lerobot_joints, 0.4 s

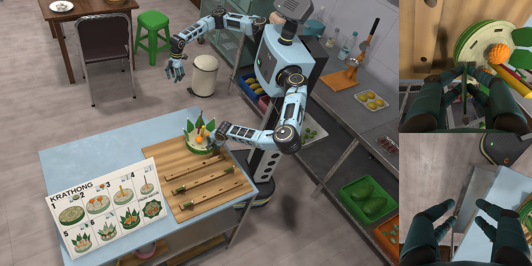R joints 70 55 -84 89 -95 72 87, 516 -262 952, 5 17 -98, -59 80 11, 36, tips 19 -26 131, 19 26 131, -19 26 131, -19 -26 131. L joints 73 68 -110 116 -92 41 -12, 365 185 887, 1 -44 -90, 61 -71 35, 1, tips 19 7 131, 19 -9 131, -19 -8 131, -19 8 131. Torso joints 800. Base. Camera 749 1115 2076, -20 -63 -75, -98 18 11
{"right_j1.pos": 70.1, "right_j2.pos": 54.8, "right_j3.pos": -83.6, "right_j4.pos": 88.6, "right_j5.pos": -94.5, "right_j6.pos": 72.2, "right_j7.pos": 86.6, "right_grip.pos": 32, "right_thumb_x.pos": 18.6, "right_thumb_y.pos": -26.2, "right_thumb_z.pos": 131.2, "right_index_x.pos": 18.6, "right_index_y.pos": 25.7, "right_index_z.pos": 130.8, "right_middle_x.pos": -18.6, "right_middle_y.pos": 25.7, "right_middle_z.pos": 130.9, "right_ring_x.pos": -18.6, "right_ring_y.pos": -25.9, "right_ring_z.pos": 130.9, "left_j1.pos": 73.0, "left_j2.pos": 68.0, "left_j3.pos": -110.1, "left_j4.pos": 115.5, "left_j5.pos": -91.7, "left_j6.pos": 41.4, "left_j7.pos": -11.6, "left_grip.pos": 1, "left_thumb_x.pos": 18.8, "left_thumb_y.pos": 7.4, "left_thumb_z.pos": 130.8, "left_index_x.pos": 18.6, "left_index_y.pos": -9.5, "left_index_z.pos": 131.3, "left_middle_x.pos": -18.6, "left_middle_y.pos": -7.8, "left_middle_z.pos": 130.8, "left_ring_x.pos": -18.6, "left_ring_y.pos": 7.5, "left_ring_z.pos": 130.6, "t1.pos": 799.7, "forward.pos": 0.0, "left.pos": 0.0, "turn_left.pos": 0.0}

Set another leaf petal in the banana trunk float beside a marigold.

{"right_j1.pos": 70.1, "right_j2.pos": 54.8, "right_j3.pos": -83.6, "right_j4.pos": 88.7, "right_j5.pos": -94.5, "right_j6.pos": 72.2, "right_j7.pos": 86.6, "right_grip.pos": 32, "right_thumb_x.pos": 18.6, "right_thumb_y.pos": -26.3, "right_thumb_z.pos": 130.5, "right_index_x.pos": 18.6, "right_index_y.pos": 26.4, "right_index_z.pos": 130.7, "right_middle_x.pos": -18.6, "right_middle_y.pos": 25.3, "right_middle_z.pos": 130.9, "right_ring_x.pos": -18.6, "right_ring_y.pos": -25.4, "right_ring_z.pos": 131.1, "left_j1.pos": 71.9, "left_j2.pos": 67.2, "left_j3.pos": -110.5, "left_j4.pos": 114.4, "left_j5.pos": -92.2, "left_j6.pos": 40.2, "left_j7.pos": -11.9, "left_grip.pos": 0, "left_thumb_x.pos": 18.8, "left_thumb_y.pos": -9.4, "left_thumb_z.pos": 122.2, "left_index_x.pos": 18.6, "left_index_y.pos": 16.6, "left_index_z.pos": 116.5, "left_middle_x.pos": -18.6, "left_middle_y.pos": 16.2, "left_middle_z.pos": 116.4, "left_ring_x.pos": -18.6, "left_ring_y.pos": -16.0, "left_ring_z.pos": 116.5, "t1.pos": 799.7, "forward.pos": 0.0, "left.pos": 0.1, "turn_left.pos": 0.0}
